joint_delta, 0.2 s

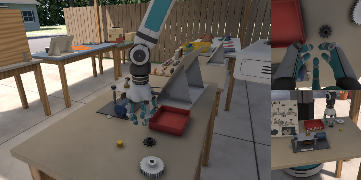R joints -38 45 111 1 25 -9, 438 296 69, 0 0 -100, 69 72 0, 36, tips 0 -26 146, 25 -8 147, 15 21 146, -15 21 147, -25 -8 147. Torso joints 832. Camera 44 775 438, 61 -70 -37, -76 -65 -3

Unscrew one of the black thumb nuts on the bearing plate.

R550503456494538521501t500500500i500500500m500500500r500500500l500500500
